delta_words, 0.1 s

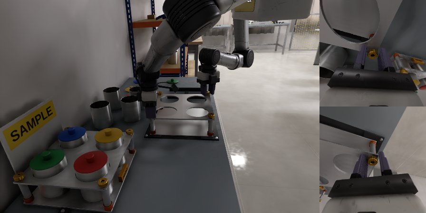R 214 370 936, 0 100 0, 94 0 35, 32. L -54 368 736, 0 100 0, -2 0 -100, 32. Base. Camera 471, -2 42 91, 100 5 0

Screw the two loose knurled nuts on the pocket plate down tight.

R ccw 29 L ccw 25 B500500500
